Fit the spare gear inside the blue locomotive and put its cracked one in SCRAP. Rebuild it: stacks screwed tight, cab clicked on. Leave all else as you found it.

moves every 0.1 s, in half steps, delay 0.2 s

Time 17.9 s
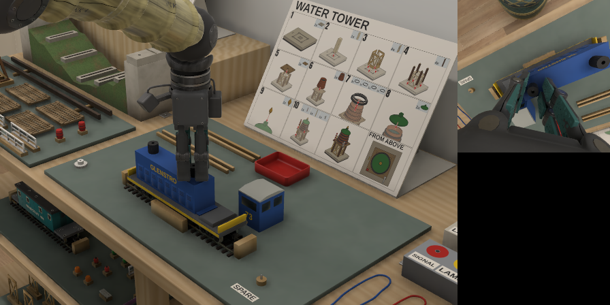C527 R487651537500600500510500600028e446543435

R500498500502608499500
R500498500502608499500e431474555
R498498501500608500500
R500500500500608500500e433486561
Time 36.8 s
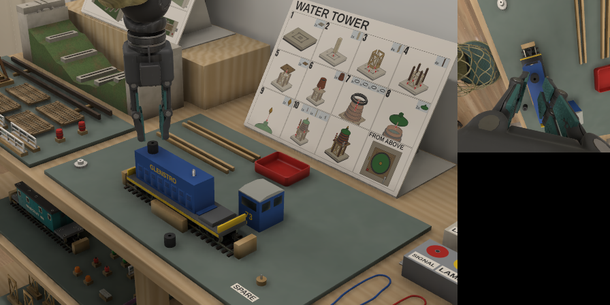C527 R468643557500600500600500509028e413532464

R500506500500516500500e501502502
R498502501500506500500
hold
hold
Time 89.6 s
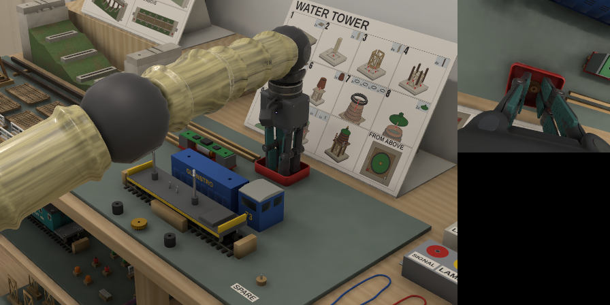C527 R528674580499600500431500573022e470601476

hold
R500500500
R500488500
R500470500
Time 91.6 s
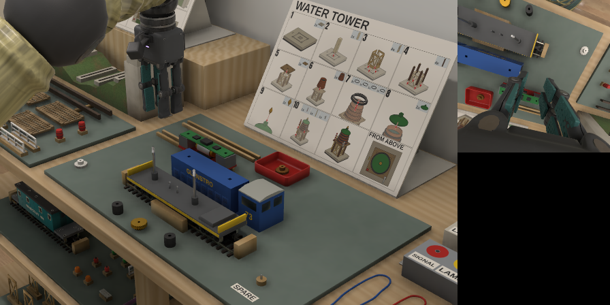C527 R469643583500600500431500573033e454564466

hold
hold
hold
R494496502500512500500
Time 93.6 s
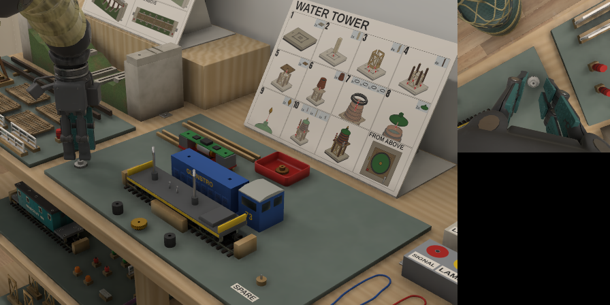C527 R428669589499600500504500600033e432555482

R501526497
R497530499
R498524501
R499514498
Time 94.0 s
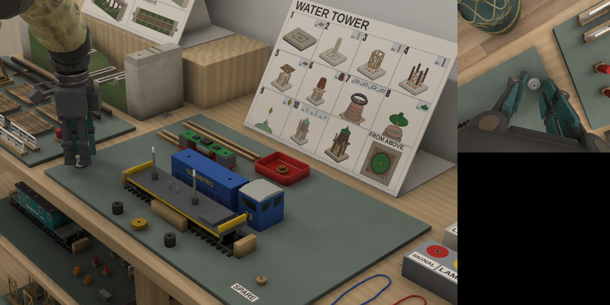C527 R428672588499600500504500600033e432556483

hold
R500500500
hold
R500500500500502500485
hold
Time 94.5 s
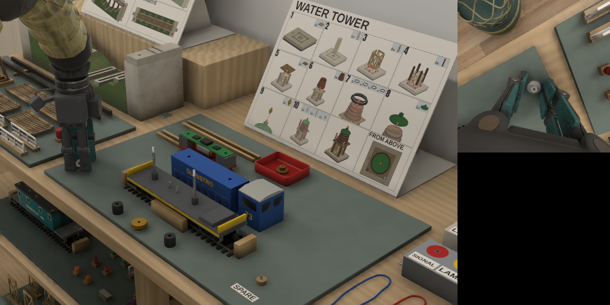C527 R428675588499600500504500600033e432557484

R500500500500500500500
hold
R500498500
R502484496500506500495e503494491
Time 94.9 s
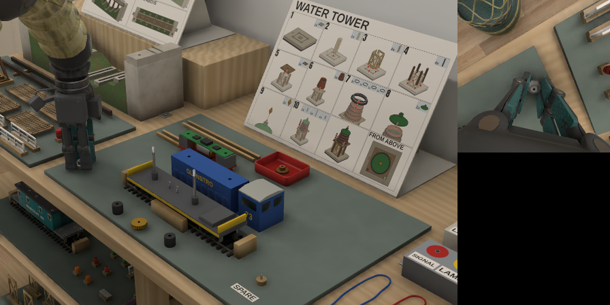C527 R428675588499600500504500600022e432557484

R509466492500514500500e499484481
R527448476500524500500e496470466
R547438462500530500500e499462452
R561436451500532500500e505462441
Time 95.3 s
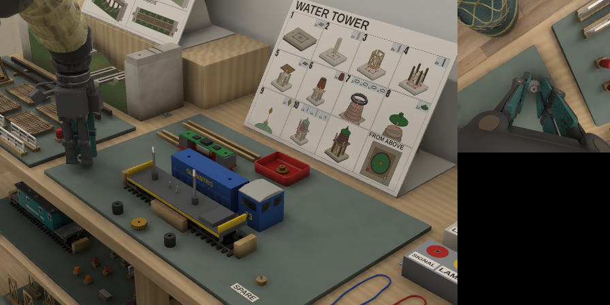C527 R429670587499600500511500599022e432555482

R568442443500528500500
R571448441498526501500
R574452441498524501500
R574458439500524500500e513478442
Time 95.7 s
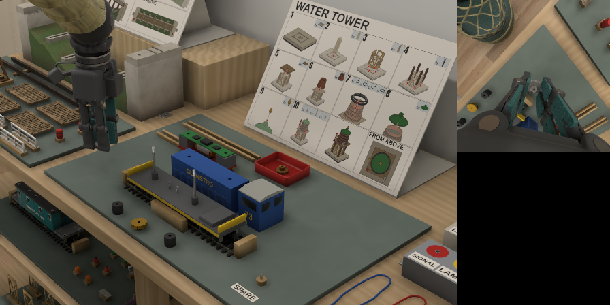C527 R443657576499600501533500594022e433547470

R578462436499526498500e515480441
R578468436499528498500e513484445
R578480436499530498500
R573500440497532499500
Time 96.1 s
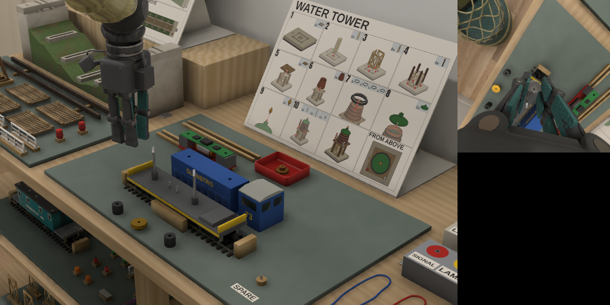C527 R459648563499600501551500586022e436542456

R562520449498532501500
R540548470500528500500e512508496
R519564485499520498500e511514512
R504558495499510498500e508514519
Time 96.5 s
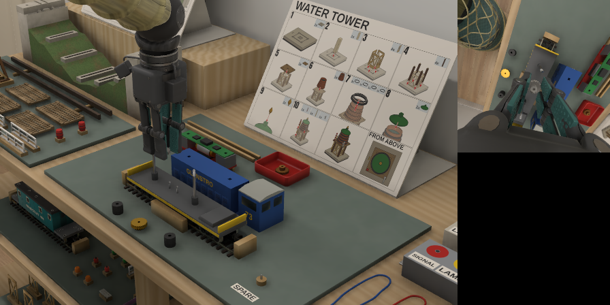C527 R474650551499600500569501572022e438540448

R500540500e506510513
R500518500
R500506500
hold
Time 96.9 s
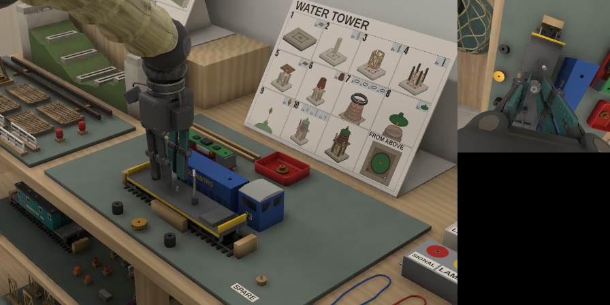C527 R475661550499600500574501567022e440543451

hold
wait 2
R500504500
R500508500
R500512500
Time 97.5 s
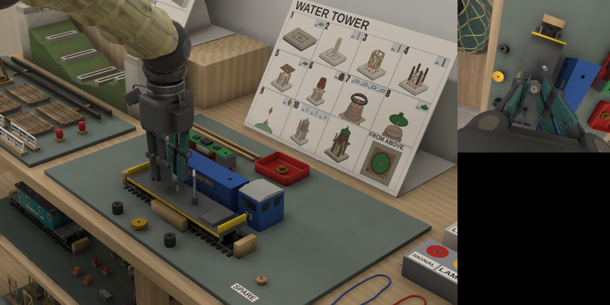C527 R475661550499600500574500567022e440543451

R500512500
R500512500
R500512500
R500512500
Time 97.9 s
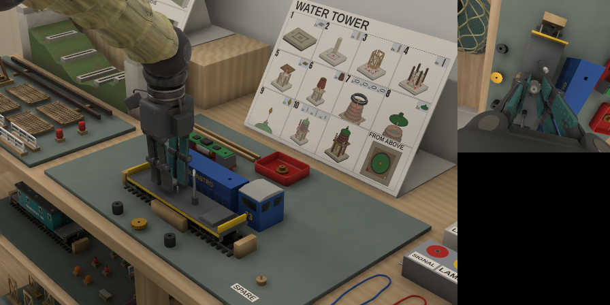C527 R475663550499600500574501567022e441544452

R499510498
hold
R500500500
hold
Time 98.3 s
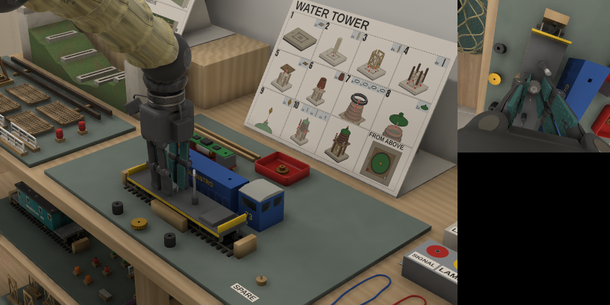C527 R475665550499600500574500567022e441544453

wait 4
R500500500500500500511
hold
hold
hold
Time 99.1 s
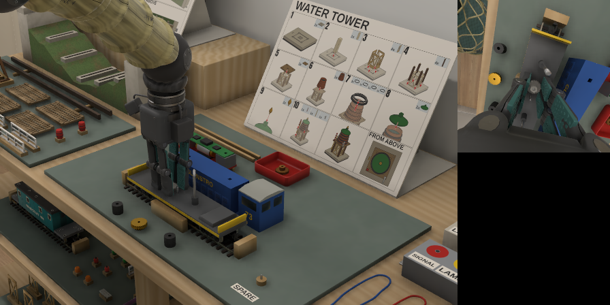C527 R475665550499600500574501567025e441545453

R500498500
R500486500
R499470498
R490466490
R481476477
